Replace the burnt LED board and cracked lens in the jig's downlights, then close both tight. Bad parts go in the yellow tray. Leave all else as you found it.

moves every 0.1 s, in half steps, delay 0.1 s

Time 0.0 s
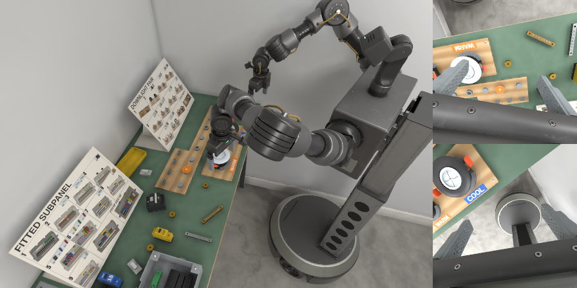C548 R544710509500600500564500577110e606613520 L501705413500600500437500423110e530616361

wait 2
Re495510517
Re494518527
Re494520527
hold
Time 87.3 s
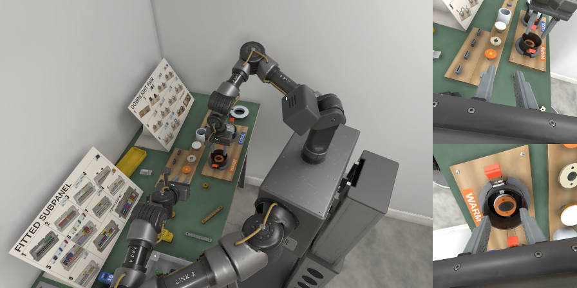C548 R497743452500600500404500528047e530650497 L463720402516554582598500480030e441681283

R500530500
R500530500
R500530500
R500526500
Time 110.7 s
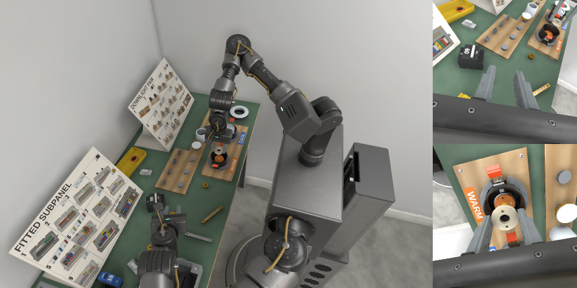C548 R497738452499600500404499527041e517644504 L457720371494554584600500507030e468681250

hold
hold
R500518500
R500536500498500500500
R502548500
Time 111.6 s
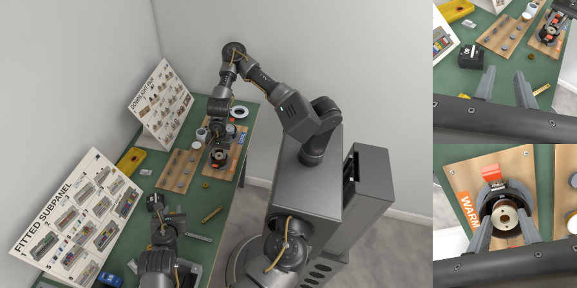C548 R497749452500600500404500527041e514654504 L457720371494554584600500507030e468681250

R500516500
R500510500
hold
hold
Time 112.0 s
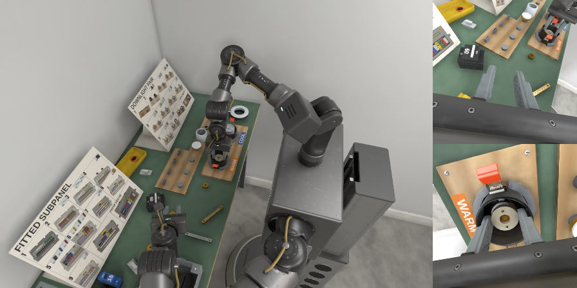C548 R497752452500600500404500527041e513656504 L457720371494554584600500507030e468681250

R500500500500500500506
hold
hold
hold
R502498500
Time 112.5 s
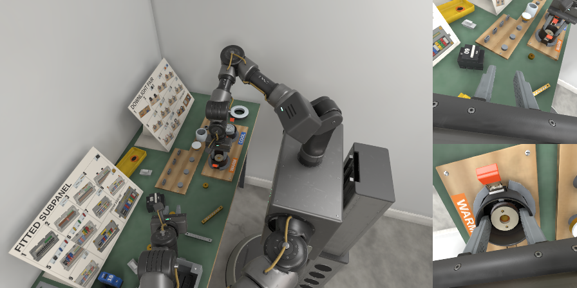C548 R497752452500600500404500527047e513656504 L457720371494554584600500507030e468681250

R502486500
R500474500
R500464500
R498458502
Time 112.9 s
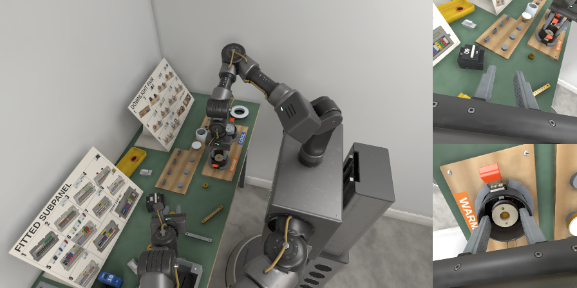C548 R497747452500600500404500527047e514652505 L457720371494554584600500507030e468681250

R482450513500502500500e522458503
R461446530
R435462553
R415482568500500500509
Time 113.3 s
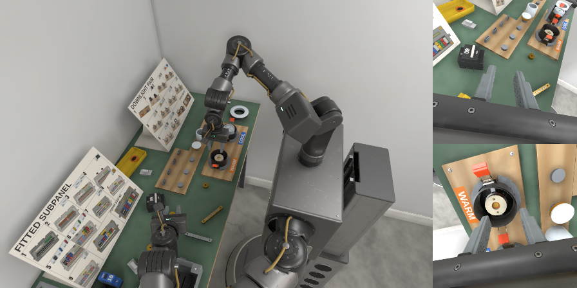C548 R490738458500600500404500527047e519646506 L457720370494554584600500507030e468681250

R408498573
R410502571500502500500e491504495
R429510556
R449514539
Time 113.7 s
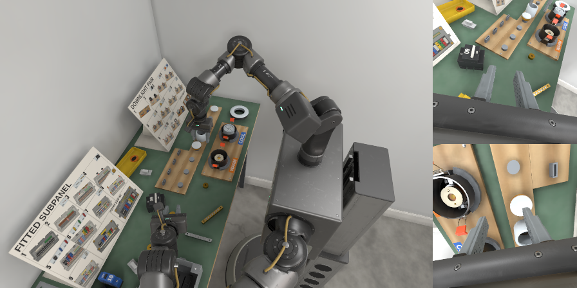C548 R473738471500600499404501528056e518647506 L457720371494554584600500507030e468681250

R477512519
hold
hold
hold
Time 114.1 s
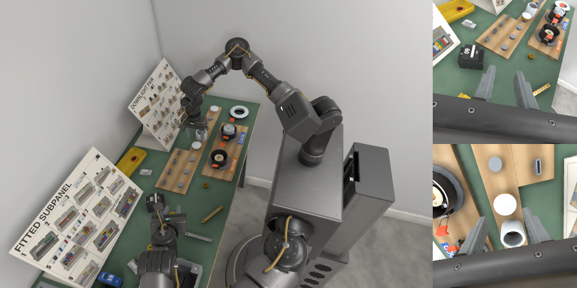C548 R470739474500600499404500528056e517648506 L457720371494554584600500507030e468681250

hold
hold
hold
R500518500
R498536500
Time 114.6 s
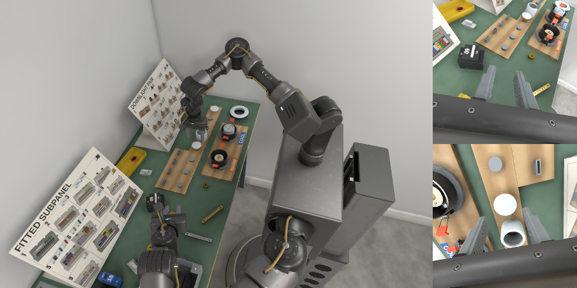C548 R470740474500600499404500528056e517649506 L457720371494554584600500507030e468681250

R498546500
R500546500
R500538500
R500532500
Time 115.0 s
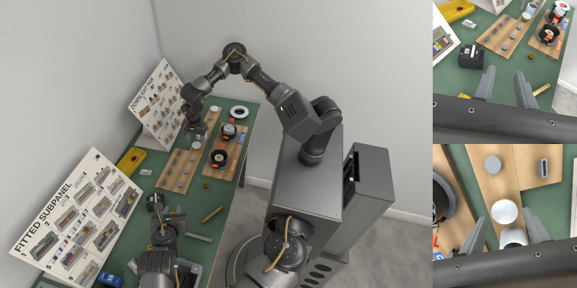C548 R470749474500600499404500528056e515655506 L457720371494554584600500507030e468681250

R500526500
R502524500
R500514500
hold
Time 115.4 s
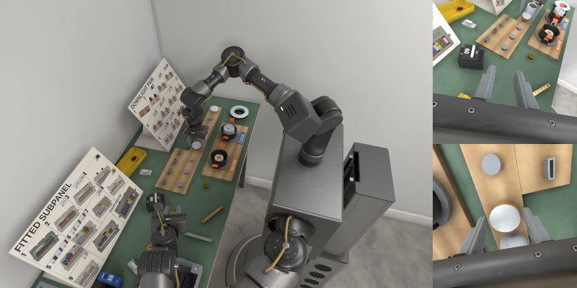C548 R470754474500600499404500528056e514658506 L457720371494554584600500507030e468681250

R500500500
R500500500500500500460
R500500500500500500460
R500500500500500500460
R502500500500500500460
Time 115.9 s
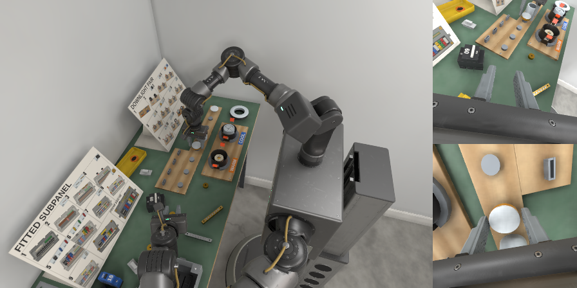C548 R470754474500600499404500528045e514658506 L457720371494554584600500507030e468681250

R500500500500500500490
R500500500500500500490
R500500500500500500490
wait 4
R500482500
R500462500
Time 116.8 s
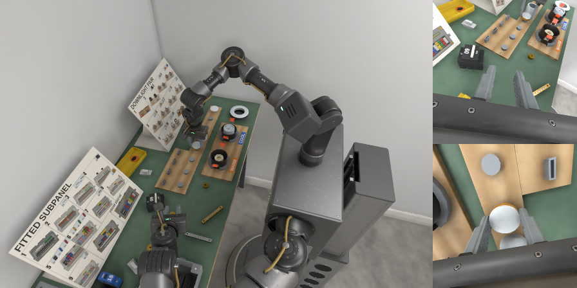C548 R470754474500600499404500528045e514658506 L457720371494554584600500507030e468681250

R502436498e511456496
R509420495502500500500e517446497
R523418481e521444497
R544432464e524452502
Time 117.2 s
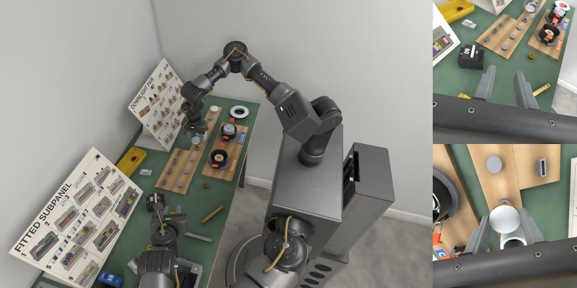C548 R471741473499600500404499528045e518648506 L457720371494554584600500507030e468681250

R567460448e520468503
R584484438e512482502
R589498433e504488499
R585502434
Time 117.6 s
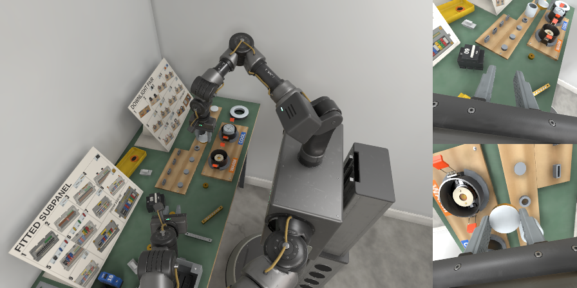C548 R484733462499600501404499528045e521643506 L457719371494554584600500507030e468681250

R569506446
R548508463
R525508480
hold
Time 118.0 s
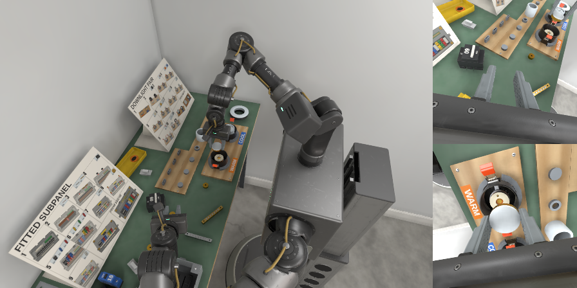C548 R497734453499600501404499528045e519642504 L457720371494554584600500507030e468681250

hold
hold
hold
R502518500
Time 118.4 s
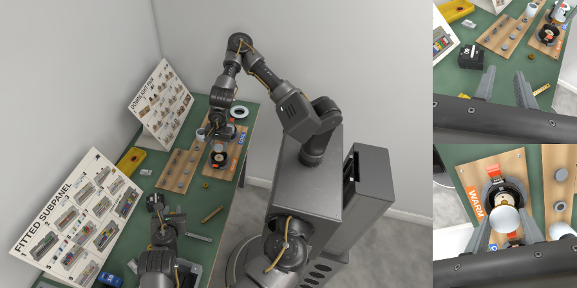C548 R497735452500600500404500528045e519643504 L457720371494554584600500507030e468681250

R502536500
R502546500
R500544500
R500536500
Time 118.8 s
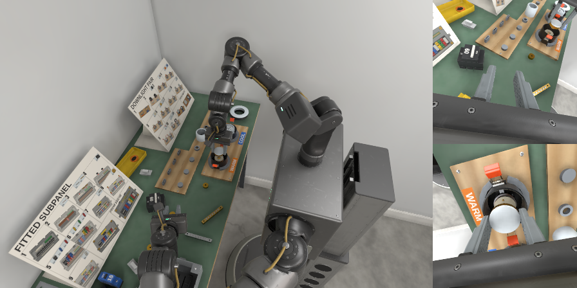C548 R497743452500600500404500528045e516649505 L457720371494554584600500507030e468681250

R500526500
R500520500
R500516500
R500510500
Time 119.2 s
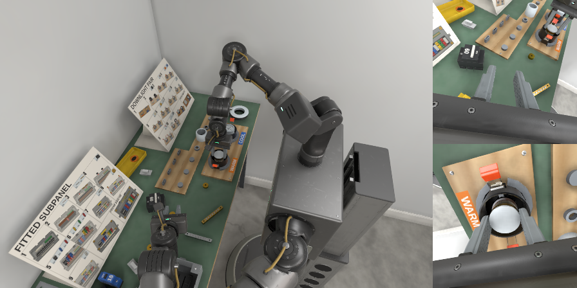C548 R497748452500600500404500528045e514653505 L457720371494554584600500507030e468681250

hold
hold
R500502502500500500510
R500502502500500500504
R500500500
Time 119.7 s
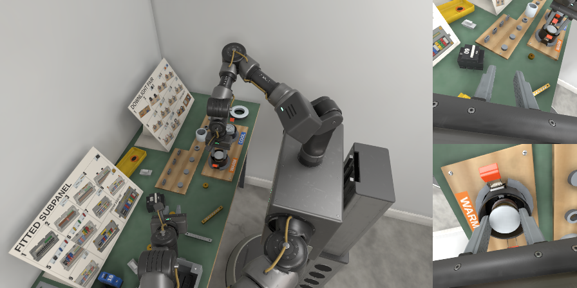C548 R497748452500600500404500528046e514653505 L457720371494554584600500507030e468681250

R500486500
R502466502e511466496
R504444513
R510432528
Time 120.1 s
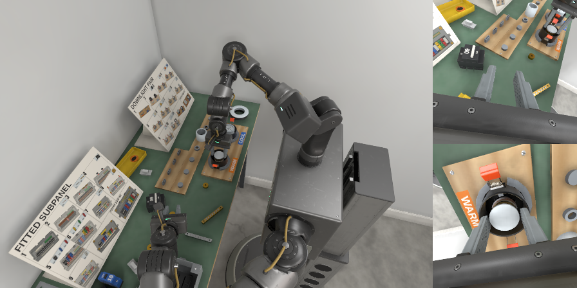C548 R497744453500600500404500528049e517648505 L457720371494554584600500507030e468681250

R519444562
R528470593500498500521e598486562
R533490614e609500566
R534498617
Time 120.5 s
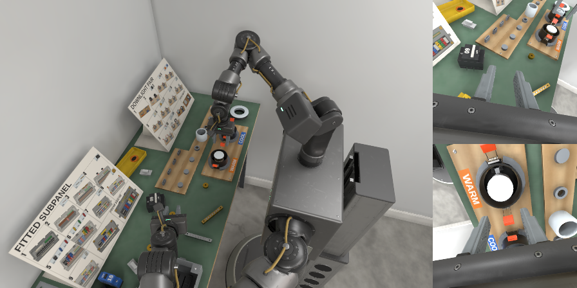C548 R502734467499600500404499528054e535644516 L457720370494554584600500507030e468681250

R533500612
R532500604
R527500587e579516528
R518500564e553498512
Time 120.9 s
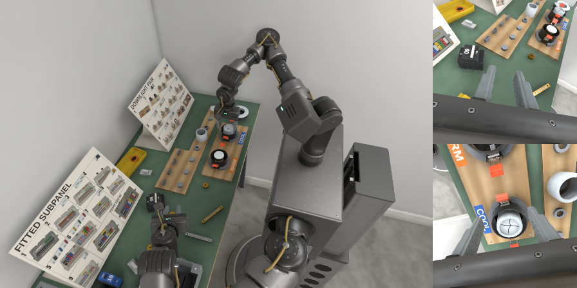C548 R508734489499600499404500528070e556649526 L457720371494554584600500507030e468681250

R509500536e528492504
hold
hold
hold
